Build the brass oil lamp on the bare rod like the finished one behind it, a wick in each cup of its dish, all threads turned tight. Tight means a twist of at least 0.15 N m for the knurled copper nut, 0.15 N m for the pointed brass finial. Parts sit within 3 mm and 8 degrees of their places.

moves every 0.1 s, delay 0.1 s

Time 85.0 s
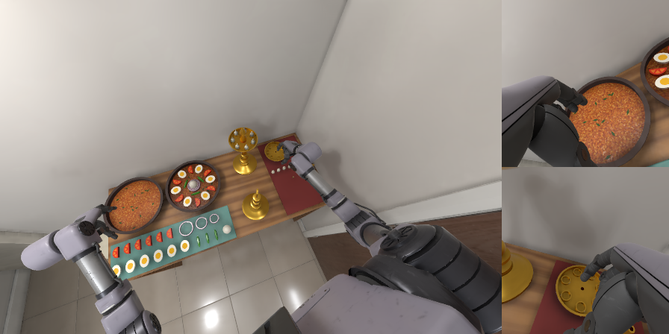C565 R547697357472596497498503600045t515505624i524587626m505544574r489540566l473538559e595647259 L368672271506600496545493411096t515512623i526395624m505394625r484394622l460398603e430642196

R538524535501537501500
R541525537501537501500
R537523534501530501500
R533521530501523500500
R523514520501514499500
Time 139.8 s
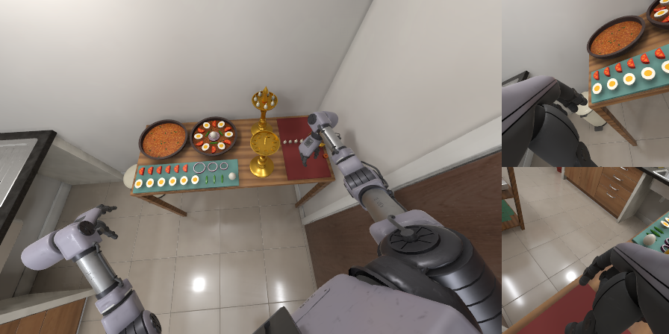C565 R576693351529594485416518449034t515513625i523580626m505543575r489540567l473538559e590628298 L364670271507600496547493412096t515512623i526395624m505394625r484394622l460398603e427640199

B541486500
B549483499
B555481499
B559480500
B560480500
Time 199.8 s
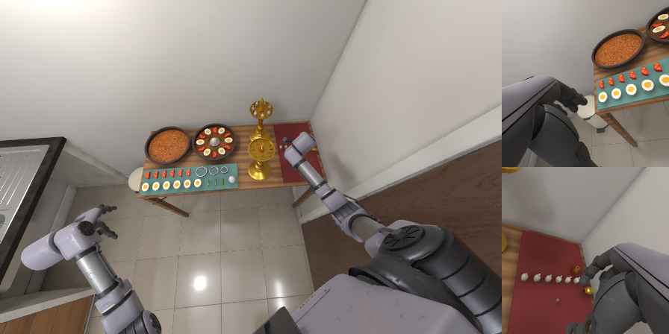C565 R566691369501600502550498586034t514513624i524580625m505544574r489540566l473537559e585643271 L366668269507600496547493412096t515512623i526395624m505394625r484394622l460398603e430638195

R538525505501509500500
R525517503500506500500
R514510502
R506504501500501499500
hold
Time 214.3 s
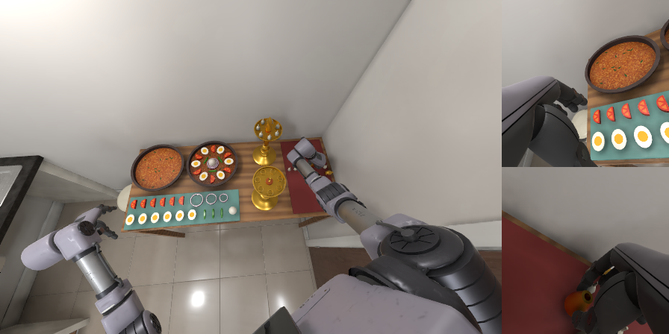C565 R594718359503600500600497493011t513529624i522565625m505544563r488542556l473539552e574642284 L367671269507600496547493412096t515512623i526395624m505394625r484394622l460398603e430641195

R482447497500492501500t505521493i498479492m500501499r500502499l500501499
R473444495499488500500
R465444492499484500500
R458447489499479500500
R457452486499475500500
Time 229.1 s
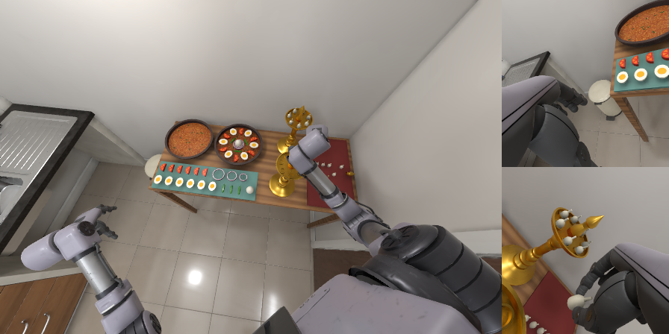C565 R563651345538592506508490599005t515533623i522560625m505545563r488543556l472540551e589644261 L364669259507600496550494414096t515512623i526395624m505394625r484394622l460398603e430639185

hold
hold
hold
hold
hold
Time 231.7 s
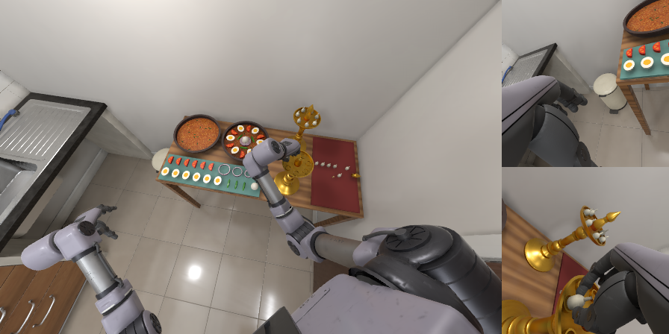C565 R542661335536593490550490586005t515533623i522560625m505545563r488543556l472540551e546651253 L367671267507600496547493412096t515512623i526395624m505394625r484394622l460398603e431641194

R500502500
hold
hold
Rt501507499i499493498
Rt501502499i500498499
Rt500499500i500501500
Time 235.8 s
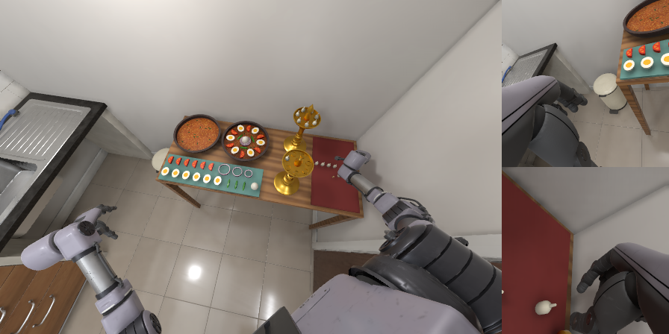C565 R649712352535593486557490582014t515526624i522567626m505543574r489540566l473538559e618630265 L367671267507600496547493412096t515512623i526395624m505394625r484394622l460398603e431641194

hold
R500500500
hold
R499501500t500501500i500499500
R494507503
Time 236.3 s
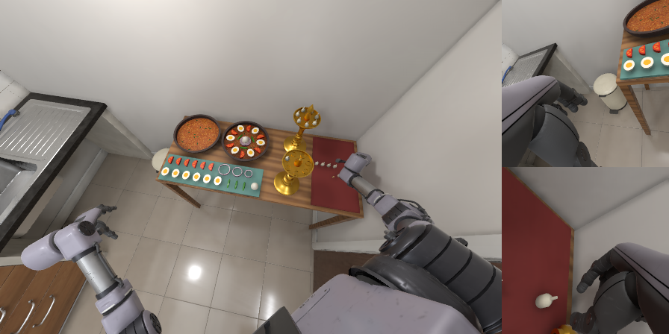C565 R650714350535593487557490582014t515526624i522567626m505543574r489540566l473538559e618631265 L367671267507600496547493412096t515512623i526395624m505394625r484394622l460398603e431641194

R489514505
R487519505
R491519504
R496515502
R498512501
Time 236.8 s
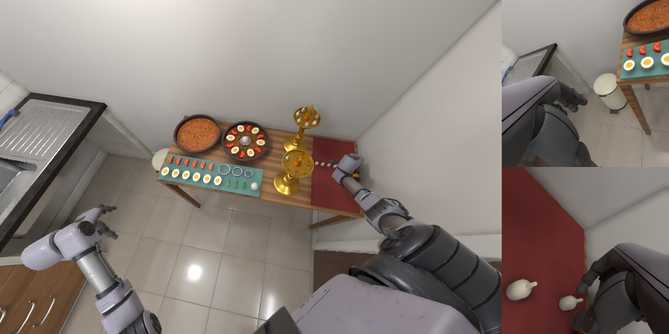C565 R645722352535593486557491582013t515527624i522566626m505543574r489540566l473538559e609636268 L367671267506600496547493412096t515512623i526395624m505394625r484394622l460398603e431641194

hold
R500502500
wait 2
Rt501501500i500497500
Rt500505500i499494500
Ri499494500
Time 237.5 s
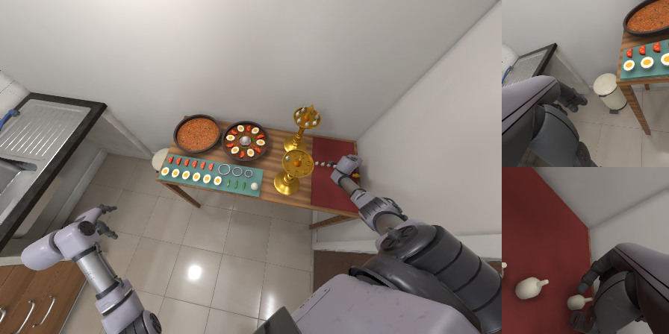C565 R645724353535593487557490582012t515527624i522565626m505543574r489540566l473538559e605638270 L367671267507600496547493412096t515512623i526395624m505394625r484394622l460398603e431641194

Rt500505500i499493500
Rt500504500i499493499
Rt501503499i500495498
Rt501508498i499492497m500500498r500500498l500500499
Rt502513496i499489495m500500497r500500497l500500497
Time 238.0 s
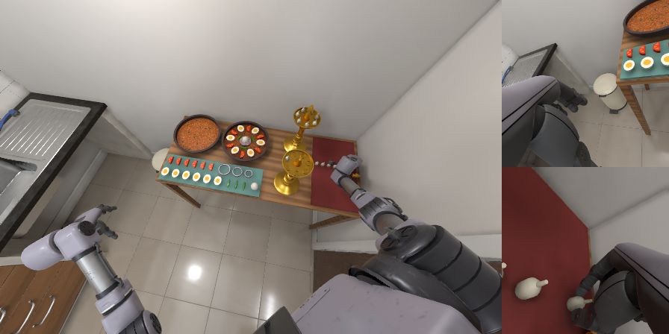C565 R645724353535593487557490582006t514530625i521559626m505543574r489540566l473538559e605638270 L367671267507600496547493412096t515512623i526395624m505394625r484394622l460398603e431641193

R500498500m500500497
R500488500i499488496m500500497r500500497
R499475501m500500497r500500497l500500498
R492461506500502500500m500500497l500500498
R483452511500503500500m500500497r500500497l500500498
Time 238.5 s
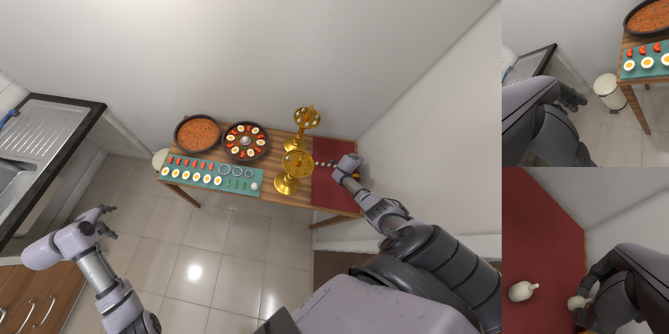C565 R645719353536593487556490582004t514532624i521559626m505543570r489540562l473538556e610635268 L367671267507600496547493412096t515512623i526395624m505394625r484394622l460398603e431641194

R475447514500503500500m500500497l500501498
R470446514500503500500
R465446515499503500500m500500497r500501498l500501498
R462448514499503500500
R459450513
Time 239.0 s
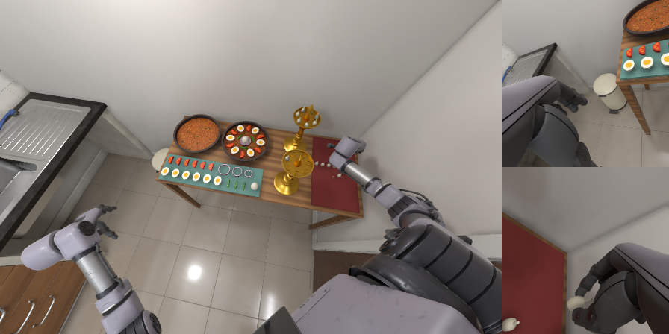C565 R629688360535593485561490579004t514532624i521558626m505544565r488541558l473539553e621625272 L367671267507600496547493412096t515512623i526395624m505394625r484394622l460398603e431641194

R456452510m500501498r500501498l500501498
R452454507499499500500
R451458505499497500500
R449461501500495500500
R445463497500492500500
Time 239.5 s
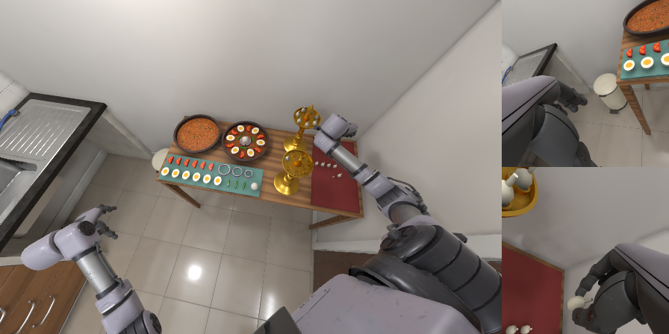C565 R606665364535593485560490579005t514532624i521558626m505545563r488542556l472540551e613628278 L367671267506600496547493412096t515512623i526395624m505394625r484394622l460398603e431641194

R443467491499488500500
R441471486499485500500
R442478479500481500500
R442483473500478500500
R445490467500475500500
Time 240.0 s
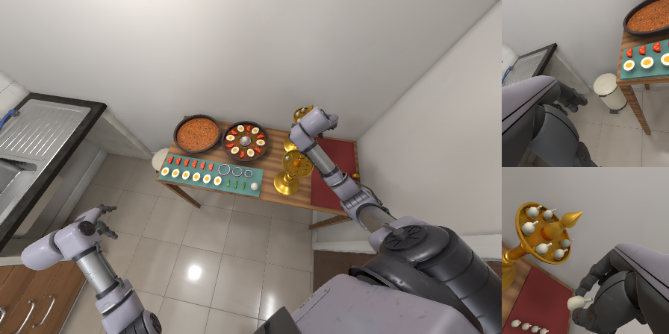C565 R573647356538593496535489593005t514532624i521558626m505545563r488542556l472540551e584644274 L367671267506600496547493412096t515512623i526395624m505394625r484394622l460398603e431641194

R445496462499472500500
R450505455499470500500
R457511453500469500500
R468517455500471500500
R478520462500476501500
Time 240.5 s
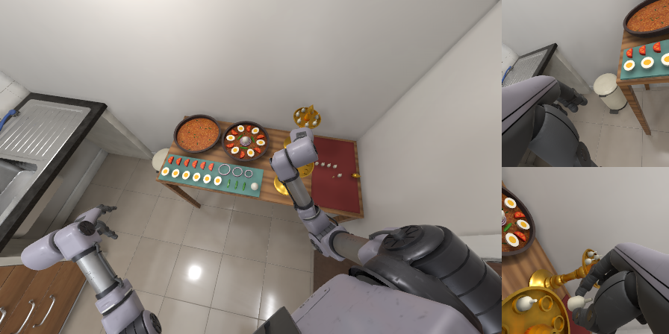C565 R547648334535592516482490598005t514532624i521558626m505545563r488542556l472540551e561654242 L367671267507600496547493412096t515512623i526395624m505394625r484394622l460398603e431641194

R489521475500482501500
R497518487499489501500
R501510496499494500500
R500504499500498500500
hold
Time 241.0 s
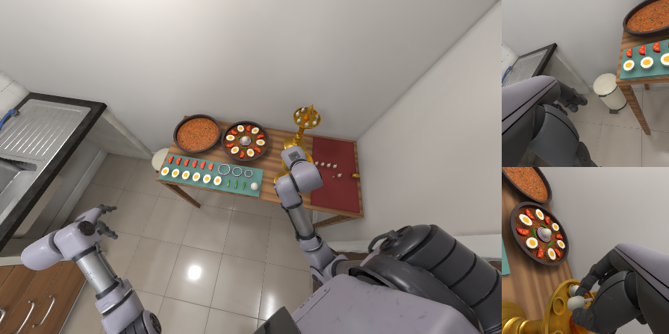C565 R543656325530592523459490591005t514532624i521558626m505545563r488542556l472540551e564653228 L367671267507600496547493412096t515512623i526395624m505394625r484394622l460398603e431641194

Rt504512497r500501500
hold
R500504500
R500508501
R500510501
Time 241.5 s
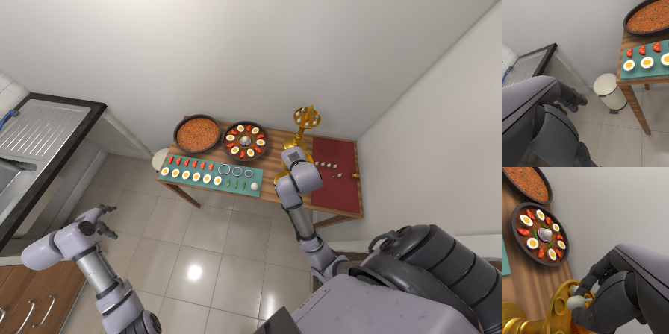C565 R543657325530592523460490591005t515532624i521559626m505545563r488543556l472540551e564653228 L367671267507600496547493412096t515512623i526395624m505394625r484394622l460398603e431641193

R499511500
R499511500
R500510500
hold
hold
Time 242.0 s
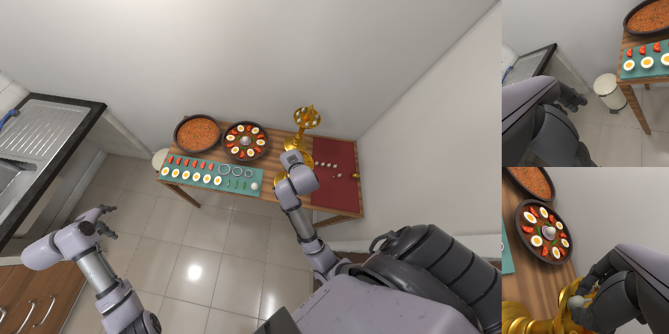C565 R543663326530592523460490591005t515532624i521559626m505545563r488543556l472540551e566653225 L367671267507600496547493412096t515512623i526395624m505394625r484394622l460398603e431641194

hold
Rt501509498i499491497
Rt501503499i500497499
Rt500499500i500501500
hold
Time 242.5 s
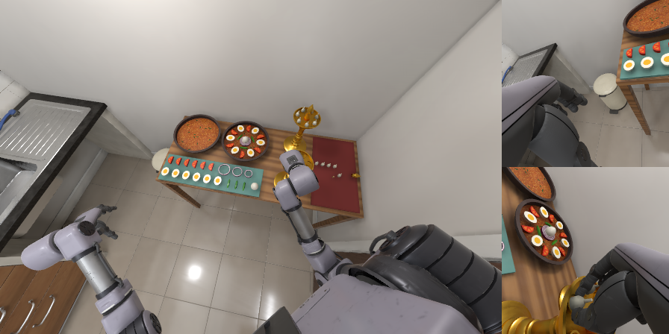C565 R542663326530593523460490591006t515531624i521559626m505545563r488543556l472540551e566653225 L367671267507600496547493412096t515512623i526395624m505394625r484394622l460398603e431641194

Rt500499500i500501500
Ri500501500
Rt500497500i500503500
Rt501494500i501508500m500499503r500499503l500499502
Rt500495500i500506500m500499507r500499505l500499504
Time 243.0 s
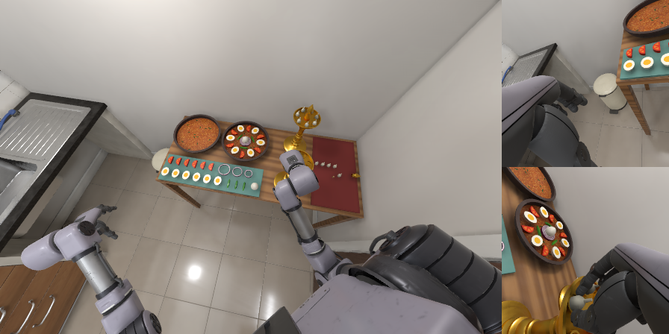C565 R542663326530592523460490591012t515527624i522564626m505544563r488543556l472540551e566653225 L367671267507600496547493412096t515512623i526395624m505394625r484394622l460398603e431641193

Rt500498500m500499509r500499505l500499504
Ri500501499r500499505l500499505
Rt500501500m500500505r500499505l500499504
R500499500r500499504l500499504
R500491500r500499503l500499503
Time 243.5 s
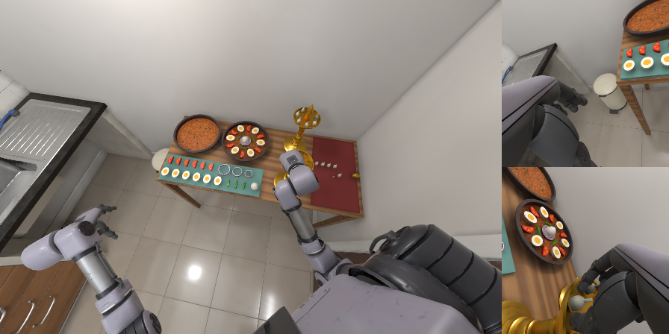C565 R542663326530592523460490591015t515525624i522567625m505543573r489541564l473538557e566653225 L367671267507600496547493412096t515512623i526395624m505394625r484394622l460398603e431641193

R500482500
R500475502500503500500
R501472504500508500500
R501475508500514500500
R502479512500518500500
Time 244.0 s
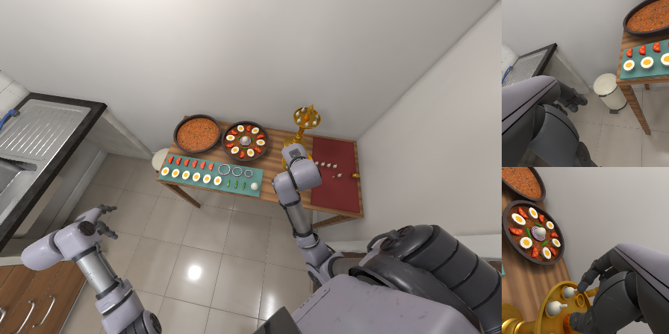C565 R543651327531593521467490594015t515526624i522568625m505543574r489540566l473537560e560653231 L367671267507600496547493412096t515512623i526395624m505394625r484394622l460398603e431641194

R502485510500514500500
R502491506500508500500
R501496502
hold
hold
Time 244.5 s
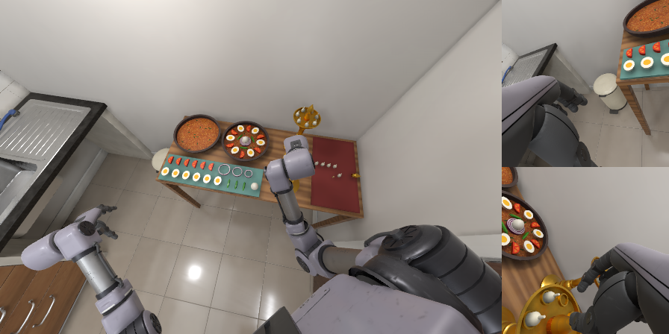C565 R544645330534593515485489598015t515526624i522568625m505543574r489540566l473537560e552653241 L367671267507600496547493412096t515512623i526395624m505394625r484394622l460398603e431641193

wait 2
B500500499
B500500490
B500500473
R501500501 B500500455
B500501444
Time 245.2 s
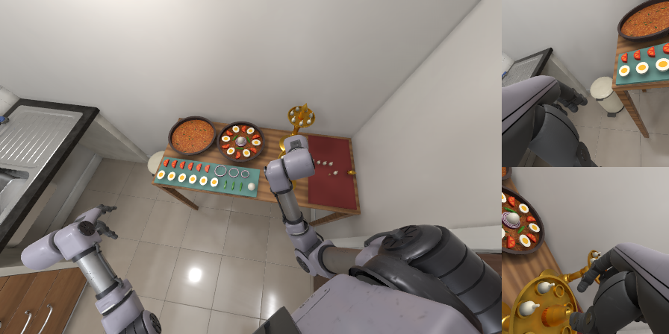C565 R543647331535593515486490598015t515526624i522568625m505543574r489540566l473537560e549654242 L366672271506600496546493411096t515512623i526395624m505394625r484394622l460398603e428642195

B500501439
B500501442
B500501452
B499501467
B499500486
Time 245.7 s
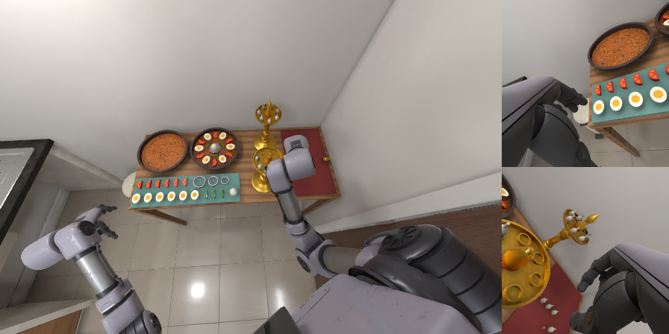C565 R544648334535593515486489599015t515526624i522568625m505543574r489540566l473537560e550655245 L366673275506600496545493411096t515512623i526395624m505394625r484394622l460398603e428643198

hold
hold
hold
hold
hold
R506510505
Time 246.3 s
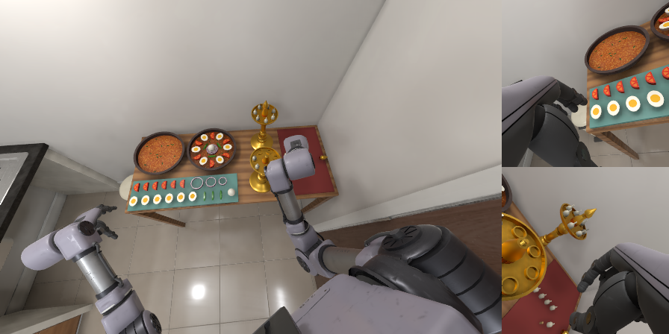C565 R542644333535593515485490598015t515526624i522568625m505543574r489540566l473537560e550652244 L365669272507600496547493412096t515512623i526395624m505394625r484394622l460398603e428639197

R512522511
R520535517500501500500
R525545521
R528549524500501500500
R530551525500502500500
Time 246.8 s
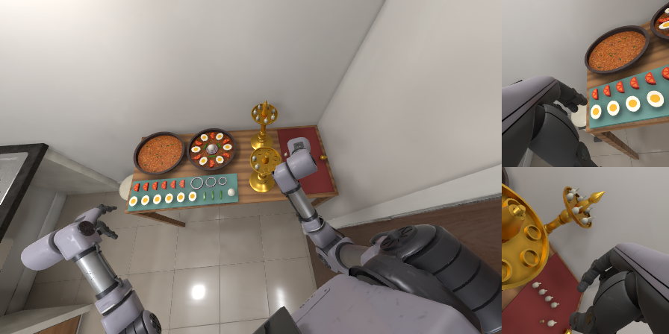C565 R551661342535592514486490599015t515526624i522568625m505543574r489540566l473537560e578651248 L365669271507600496547493412096t515512623i526395624m505394625r484394622l460398603e428639197

R531549525
R534551525501502501500
R535548525
R536547525500501500500
R538545525500501500500
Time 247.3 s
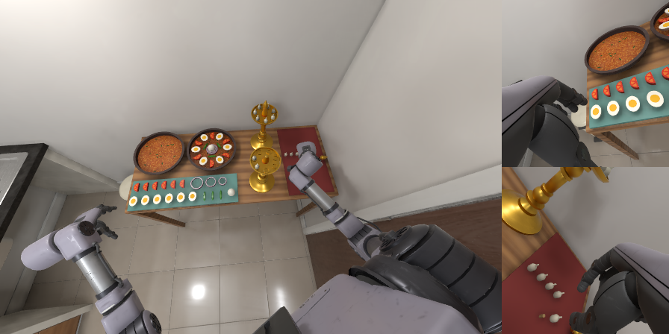C565 R567686354535593513489490599015t515526624i522568625m505543574r489540566l473537560e594646253 L365669271507600496547493412096t515512623i526395624m505394625r484394622l460398603e428639197

R540544524
R540540523
R537535521501500500500
R528526516
R517515510
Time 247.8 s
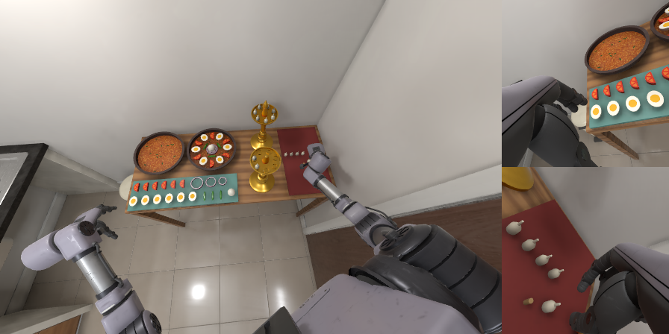C565 R589708367536593512491491599015t515526624i522568625m505543574r489540566l473537560e599642263 L365669272507600496547493412096t515512623i526395624m505394625r484394622l460398603e428639197

R508508505
hold
hold
hold
R493507498t500501500
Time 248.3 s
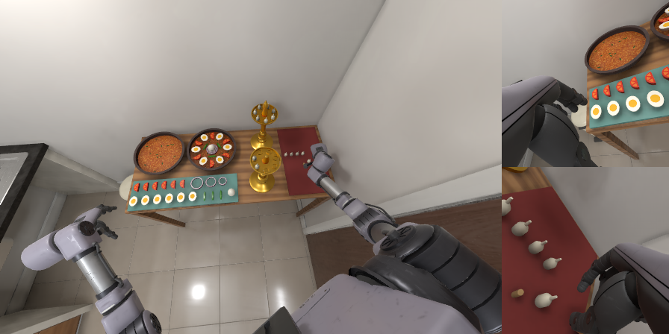C565 R593712369536593513491490599015t515526624i522568625m505543574r489540566l473537560e598641265 L365669271507600496547493412096t515512623i526395624m505394625r484394622l460398603e428639197

R487515496t500503500i500499500
R486519496t500507499i499495499m500500498r500500499l500500499
R491518498t500501500i500499500m500500501r500500501l500501500
R496515499t500498500m500500501l500501500
R498512499r500500501l500500501
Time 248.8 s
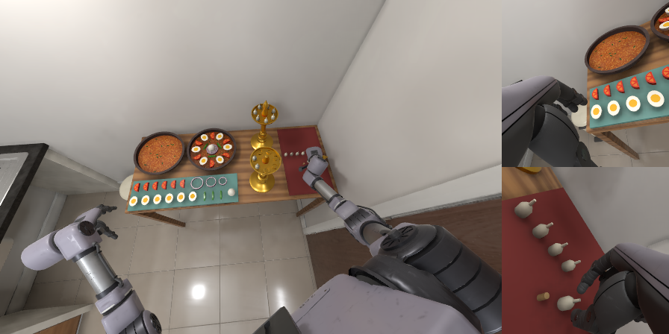C565 R588720368536592513491490599010t515530624i522565625m505543574r489540566l473538559e590645266 L365669272506600496547493412096t515512623i526395624m505394625r484394622l460398603e428639197

R499507499t500498500
hold
hold
Rt500502500
R501500500500501500500t500505500i500497500
hold
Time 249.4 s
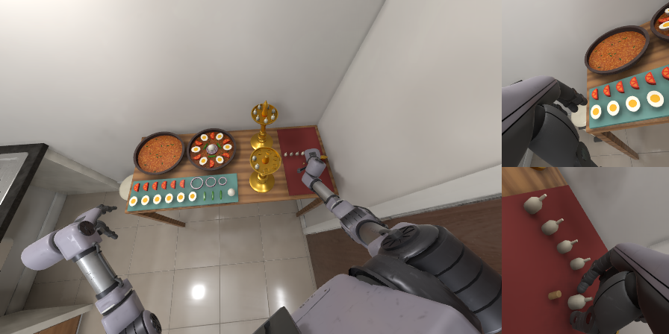C565 R588723368536593513491490599012t515528624i522566625m505543575r489540567l473538560e589645266 L365669272507600496547493412096t515512623i526395624m505394625r484394622l460398603e428639197

Rt500504500i500496500
Rt500504500i500496500
Rt500504500
Rt500499500i500500501
Rt501503499i500497499m500500499r500500499l500500499
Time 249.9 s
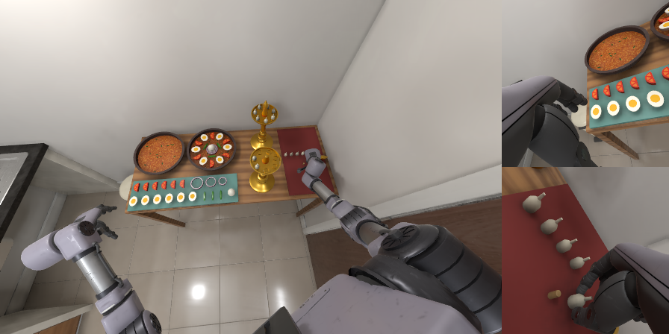C565 R588723368536592513491490599005t515533625i522562626m505543575r489540567l473538560e589645266 L365669272507600496547493412096t515512623i526395624m505394625r484394622l460398603e428639197

Rt501507497i499492497m500500497r500500497l500500497
Rt501510497i499491496
R500498500t501510497i499491497m500500497r500500497
R499487500m500500497r500500497l500500498
R498474500m500500497r500500497l500500498
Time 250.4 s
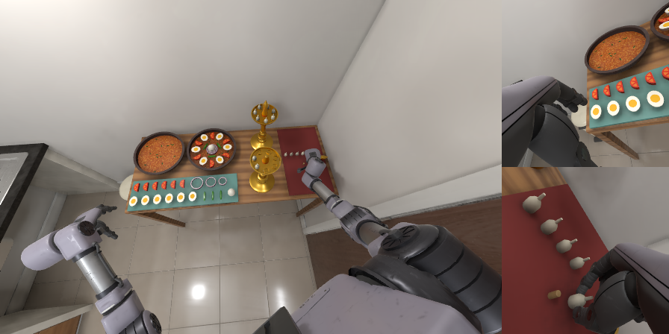C565 R588722368536592513491490599003t514534624i522561625m505543571r489540563l473538557e590645266 L365669271507600496547493412096t515512623i526395624m505394625r484394622l460398603e428639197

R491460496i499491497m500500497r500500497l500500498
R482451491t502510497i499490497m500500497r500500497l500500498
R473445487m500500497l500500498
R469445486m500500497r500501497l500501498
R466444485
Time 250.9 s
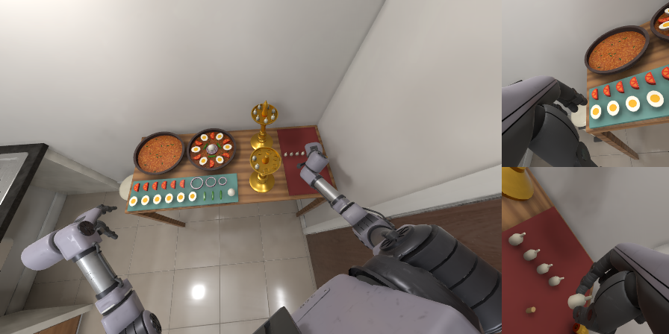C565 R579697364536592513491489599003t514534624i522561625m505543566r489540559l473538554e598643260 L365669271507600496547493412096t515512623i526395624m505394625r484394622l460398603e428639197

R464445483499499500500m500501497l500501498
R463447482499498500500r500501499
R462448481500497500500
R460449480500495500500m500501499r500501499l500501499
R458453478499493500500
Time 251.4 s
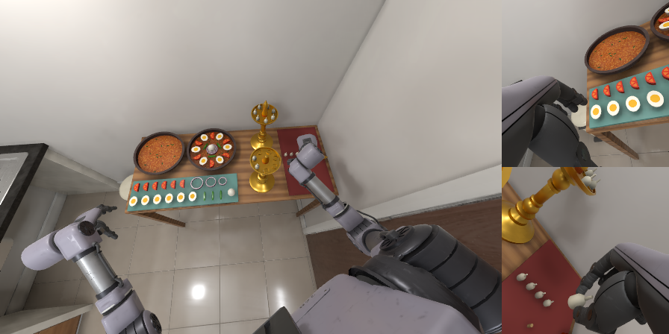C565 R561671355535593514488489599004t514534624i522561625m505544563r488542556l473539552e591646258 L365669272507600496547493412096t515512623i526395624m505394625r484394622l460398603e428639197

R455456475499488500500
R453460472500482500500
R453469469500475500500
R454480468499468500500
R461492470499464500500
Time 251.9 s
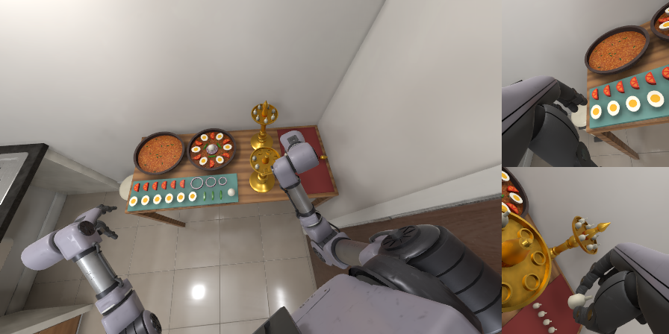C565 R537649341530593523461489591004t514534624i522561625m505545562r488542556l472540551e561652249 L365669272506600496547493412096t515512623i526395624m505394625r484394622l460398603e428639197

R467500474500461500500
R475508478500461500500
R480512482500462501500
R484514487500462501500
R488515490499465501500
